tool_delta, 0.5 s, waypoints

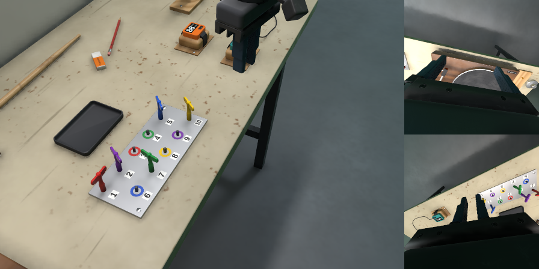R 74 393 525, 1 100 0, -62 0 -78, 20. L -140 365 -11, 0 100 0, -44 0 -90, 110. Camera 576, 1 74 67, 100 -1 0

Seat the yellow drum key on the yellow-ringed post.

R410533554500499533500 L501500499500500500500
